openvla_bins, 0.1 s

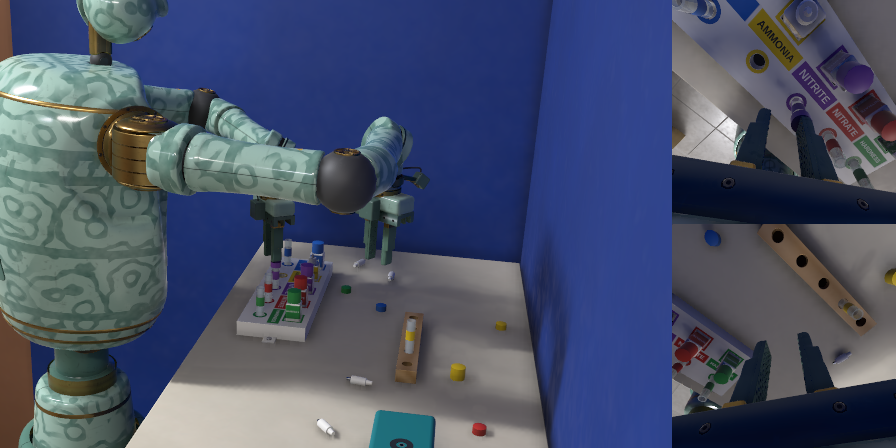R 77 56 1629, -6 95 32, 73 26 -63, 28. L -130 58 1833, -4 95 30, 45 29 -85, 27. Base. Camera 731, 5 -95 -31

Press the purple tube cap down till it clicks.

134 135 118 128 128 128 93 127 119 128 128 128 128 64 128 128 128
